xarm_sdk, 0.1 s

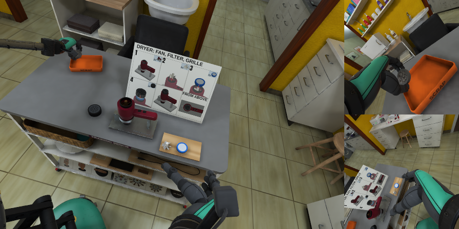R 483 -146 380, 25 83 -50, 78 -48 -39, 96, tips 15 -12 123, 21 106 124, 4 106 125, -13 107 122, -28 104 102. L 444 766 76, 23 30 -93, -63 -68 -38, 44, tips 15 -16 124, 24 -76 126, 6 -76 126, -10 -42 56, -22 -42 51. Base. Camera 322 -208 760, 44 44 -79, 83 -53 16
right.set_servo_cartesian([482.9, -146.3, 379.6, -142.1, -50.4, 27.6])
right.set_gripper_position(850)
right.move_thumb(14.9, -12.0, 123.1)
right.move_index(21.1, 105.6, 124.2)
right.move_middle(4.0, 106.3, 125.3)
right.move_ring(-12.5, 106.7, 121.6)
right.move_little(-28.1, 104.4, 102.2)
left.set_servo_cartesian([444.1, 765.7, 76.3, -157.9, 2.1, -42.1])
left.set_gripper_position(393)
left.move_thumb(15.1, -16.3, 124.3)
left.move_index(23.9, -75.8, 125.7)
left.move_middle(6.2, -75.7, 125.6)
left.move_ring(-9.9, -42.2, 56.0)
left.move_little(-21.9, -42.2, 50.7)
base.move(0.0, 0.0, 0.0)

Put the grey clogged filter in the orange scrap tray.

right.set_servo_cartesian([483.0, -146.3, 379.5, -142.1, -50.4, 27.6])
left.set_servo_cartesian([443.4, 766.0, 73.0, -157.9, 2.2, -42.1])
left.set_gripper_position(260)
left.move_thumb(15.9, -29.3, 122.5)
left.move_index(23.0, -68.6, 124.8)
left.move_middle(6.2, -69.6, 124.3)
left.move_ring(-10.4, -41.6, 56.7)
left.move_little(-21.6, -42.2, 50.6)
base.move(-0.1, 0.0, 0.0)
